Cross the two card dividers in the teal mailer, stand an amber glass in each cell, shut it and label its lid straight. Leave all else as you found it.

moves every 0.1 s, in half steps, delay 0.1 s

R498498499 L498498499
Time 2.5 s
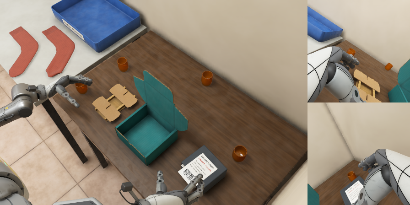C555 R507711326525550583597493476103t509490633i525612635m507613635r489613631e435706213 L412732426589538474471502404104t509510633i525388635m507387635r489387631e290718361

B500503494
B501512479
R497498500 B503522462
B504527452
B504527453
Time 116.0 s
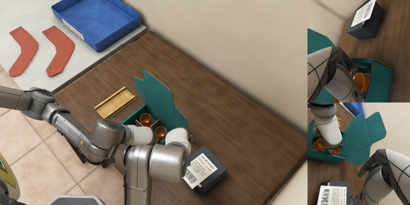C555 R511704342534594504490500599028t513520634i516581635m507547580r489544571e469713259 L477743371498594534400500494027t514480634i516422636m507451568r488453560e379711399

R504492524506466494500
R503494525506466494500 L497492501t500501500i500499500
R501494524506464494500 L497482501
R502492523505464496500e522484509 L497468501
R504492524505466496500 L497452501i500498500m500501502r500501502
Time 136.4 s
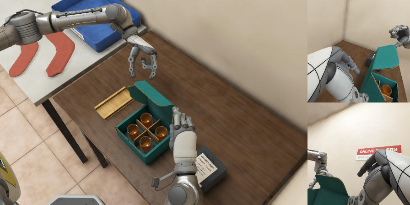C555 R504691365482533593520409537033t513516634i516584636m506547580r489543571e461710238 L477703421486569429402500519033t513483634i516416635m507453580r489457571e373663447

hold
R499500502
hold
hold
hold
Re494510513
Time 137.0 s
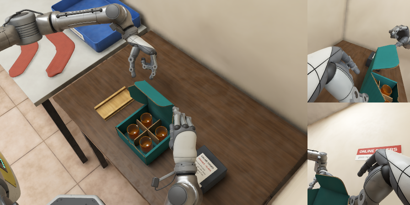C555 R504692365482533593521409536032t513517634i516584636m506547580r489543571e461711239 L477703421486569429402500519033t513483634i516416635m507453580r489457571e374663447

Re474528531
Re457540549
Re449544562
Re448542571
Re448538579
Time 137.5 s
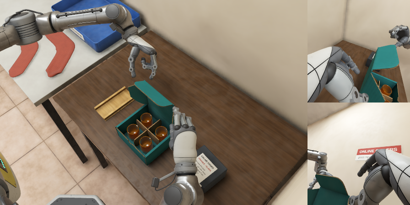C555 R504692365482533593520409536032t513517634i516584636m506547580r489543571e452718247 L477703421486569429402500519033t513483634i516416635m507453580r489457571e373663447

Re449534586
Re453526591
Re468516570
hold
hold
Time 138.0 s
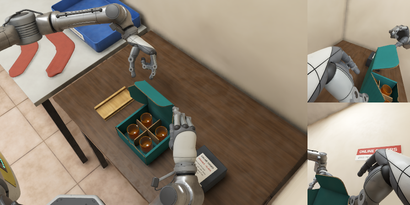C555 R504692365482533593521409536032t513517634i516584636m506547580r489543571e439726268 L477703421486569429402500519033t513483634i516416635m507453580r489457571e374663447

R499498497
hold
hold
R514498500491494504500
R533498500477486507500
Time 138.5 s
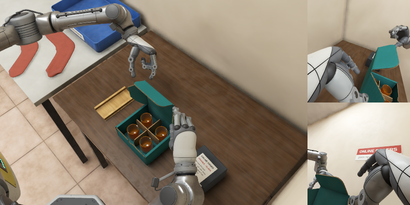C555 R504692365482533593521409536032t513517634i516584636m506547580r489543571e439726268 L477703421486569429402500519033t513483634i516416635m507453580r489457571e373663447

R537500502469482509500
R529502506469482509500
R520504513469482509500
R514504516466482509500
R510504518466482509500
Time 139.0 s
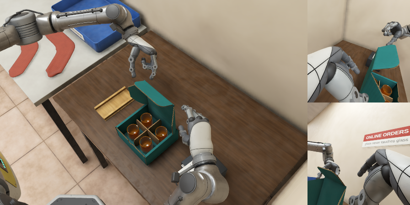C555 R511694366465553577519424562032t513517634i516584636m506547580r489543571e461718264 L477703421486569429402500519033t513483634i516416635m507453580r489457571e373663447

R508506521469482509500
R505508522469482509500
R502508523467482508500
R501508524467482508500e557456541
R500508526469482509500
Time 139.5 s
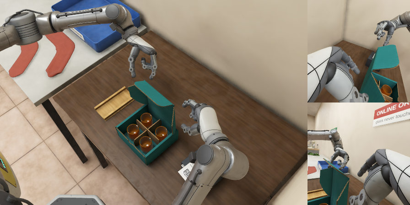C555 R513697371448569550512448585032t513517634i516584636m506547580r489543571e480706268 L477703421486569429402500519033t513483634i516416635m507453580r489457571e373663447

R500508526469482509500
R500510523469482509500
R498510525469482509500
R500510526467482508500
R500510526467482508500
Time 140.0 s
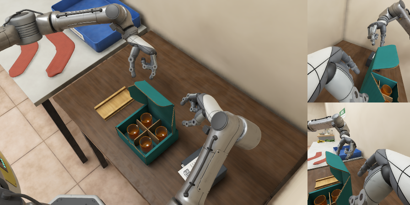C555 R513701377435574517499477597032t513517634i516584636m506547580r489543571e492694281 L477703421486569429402500519033t513483634i516416635m507453580r489457571e373663447

R498510525469484509500
R498506515479488503500
R497500505
hold
hold
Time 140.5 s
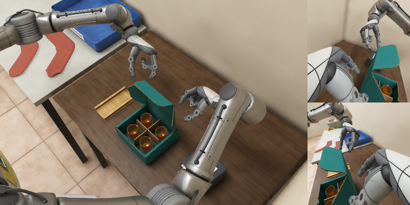C555 R513703381430571492488498599032t513517634i516584636m506547580r489543571e498684294 L477703421486569429402500519033t513483634i516416635m507453580r489457571e373663447

hold
hold
L498498499
Le511530483
Le513558468
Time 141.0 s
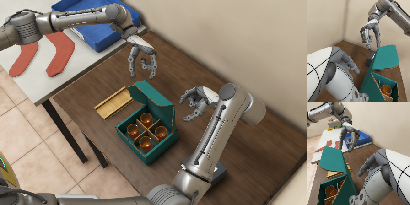C555 R513703381430571493488498599032t513517634i516584636m506547580r489543571e498684294 L477703421486569429402500519033t513483634i516416635m507453580r489457571e373663447

Le518566460
Le523562456
Le529556454
Le532552449
R498498499 Le537546445
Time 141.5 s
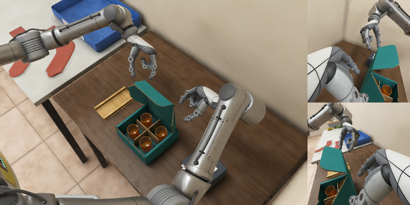C555 R513703381430571493488498599032t513517634i516584636m506547580r489543571e498684294 L477703421486569429402500519033t513483634i516416635m507453580r489457571e376680437

Le537532452
hold
hold
hold
R482514498500496500500 L496512483504504498500
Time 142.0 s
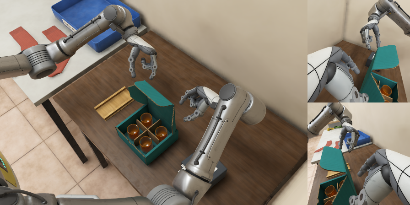C555 R513703381430571493488498599032t513517634i516584636m506547580r489543571e498684294 L477703421486569429402500519033t513483634i516416635m507453580r489457571e381688428

R469530497500494500500 L495526466505508496500
R465532495 L495528464503506495500
R470522495500502500500 L494522468502500497500
R473514495501516498500 L491516473501486498500
R476504492503530499500 L489506479501474498500
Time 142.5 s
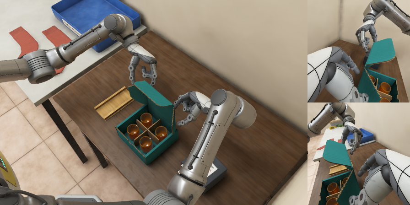C555 R507710380430571491486498599032t513517634i516584636m506547580r489543571e495689292 L476709414486571432403502522033t513483634i516416635m507453580r489457571e379692425

R476498492503534499500 L489500476502466497500
R473498497503534499500 L494498472500466496500
R471500505506530499500 L500500469500472496500
R467502508507522497500 L503502469503480492500
R466504498512512489500 L491504469511490486500
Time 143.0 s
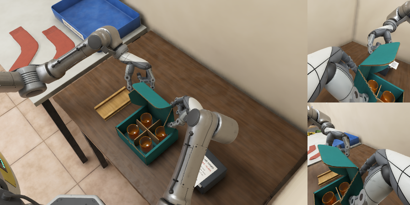C555 R502710380432572511512496599033t513517634i516584636m506547580r489543571e486700278 L476710409505572431400504497033t513483634i516416635m507453580r489457571e368704418

R466506483520504479500 L476508471518498478500e463538465
R467510474525500475500 L469510471523500474500
R467514474526500474500 L470512472524500473500
R470516476524500473500 L472516473523500472500i500501500
R470518476523500474500t500501500 L473520476521500473500t500495500i501505500m500500498r500499499
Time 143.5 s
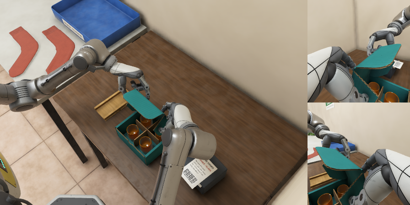C555 R493713377447579531517474595033t513516634i516584636m506547580r489543571e475710267 L472713401525580445403525493033t513484634i516416635m507453580r489457571e357714409

R472522477523500474500 L473524476523502474500t500494500i501507500m500500496r500500497
R473524479523500474500t500502500e439528466 L474526477523502474500t500494500r500500497
R475524480523500474500e438526468 L476526478523500474500t500496500i500504500m500500497r500500497
R478524482522500476500e445520470 L478526482522500476500t500498500i500503500m500500497r500499497
R486516489514500485500 L487518487514500485500i500502500m500500498r500499498
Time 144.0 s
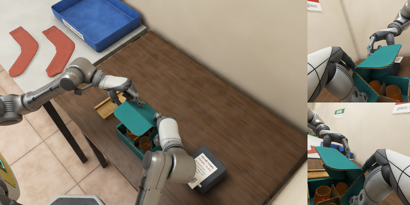C555 R488718372466581547509453588033t513516634i516585636m506547580r489543571e459718256 L467718396543581461412547500030t513482634i516418635m507453576r489457568e342722397

Lt500499500m500500501r500499500
Li500501500r500500502
Lt500500499m500500502
R499496497t500499500i500502500 L497500501500502500500m500500502r500501502
R510480485t499496500i500506500 L499498502508510505500m500500502
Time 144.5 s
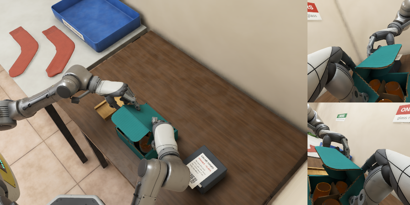C555 R486721371473580554505445584033t513517634i516585636m506547580r489543571e454719253 L465721394551580468416554504031t513483634i516418636m507453576r489456567e338723394

R520464472t499491500i500509500 L501496503517516511500i500501500r500500502
R509454475493510496500t498489500i500510500 L500494504519520514500i500501500m500500501
R486450484485520493500t499491500i500508500 L500494504519520514500m500500501
R471456498480526490500 L496498502519520514500
R464466508480528490500 L493500500519520514500t500500501i501499500m500500502r500501502
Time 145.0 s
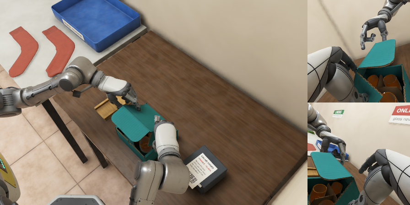C555 R489714366478582552508448585049t511506634i516595636m506547580r489543571e456717250 L465720395540587473414546521032t513483633i516416636m507453578r489456570e343717407

R461476513480530490500e463528559 L492502497519522514500
R458482514479530489500e461528570 L494502499519522514500r500500501
R452486517479530489500 L495502497519520514500
R445494520479528489500 L496502495519518514500
R433510524479528489500e464514565 L498500496511512509500i500503499
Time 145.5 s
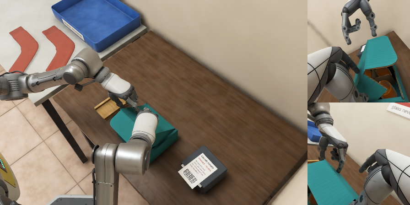C555 R479707368500593537530465589053t511503634i516598636m506547580r489543571e446724265 L463721396522596485416527547034t513483634i516413636m507453580r489457571e350709419

R426520527480526490500e485506547 Li500504499
R449514517487516494500e501500524
R481504504e506498509 Li501504500e503504495
R498500499500500500500e506498501 L499500497502500501500
R501500498500500500500
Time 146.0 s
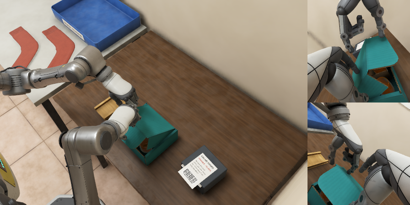C555 R466710373512597523544474586053t511503634i516598636m506547580r489543571e442726275 L463722396518598488417521552033t513483634i516415635m507453580r489456571e353707421

hold
hold
hold
R500510500499500502500
R503524502496500502500
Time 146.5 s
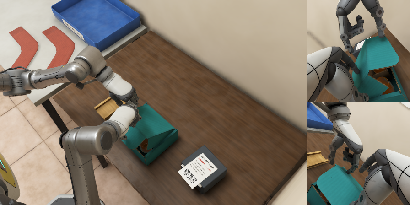C555 R466710373512597523544474586053t511503634i516598636m506547580r489543571e442726275 L463722396517598489417521552032t513483634i516416635m507453580r489456571e353707421

R507530504494500501500
R507532504493500503500 L502500501500502500500i501502501
R507534507489500507500 L523504517497510501500
R510534511486500508500 L547510534495520504500
R509524508490500505500 L566520549493526507500i499499500
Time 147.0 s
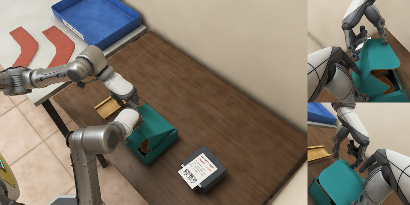C555 R468718374508598517545482587053t511503634i516598636m506547580r489543571e442726275 L465722397517598488419521555032t513483634i517417636m507453580r489456571e355705422

R503510502 L572528555491528506500
R498502499501500498500 L567538551493522503500i499498500
R497500498504500498500 L558550546497512501500
R499502497 L540564534500506500500
R501502498503500499500 L519570519
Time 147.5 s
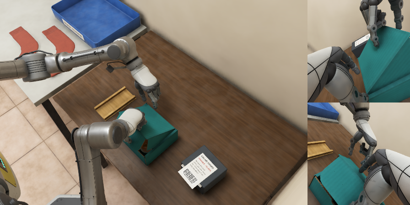C555 R469722375506599512546486588053t511503634i516598636m506547580r489543571e443725276 L483732410508597478431521570032t513483634i516416636m507453580r489456571e377692427

R500502500 L497558501
R500504500503500499500 L484536488503498499500
R502512504t500500499 L484516488
R507518507501500498500
R511520509
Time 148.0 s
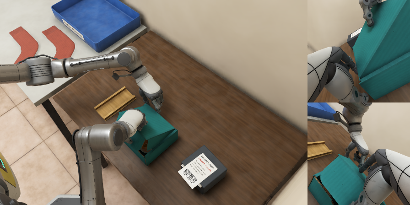C555 R469723375507599514546484588054t511503634i516598636m506547580r489543571e442726275 L483745411508597479432521570032t513483634i516416636m507453580r489456571e380695423

R512520510500500500500t500502500 Li500500499
R509520508
R504518505t500502501
R498518499504500498500
R494516494508500495500t501503501i500499500
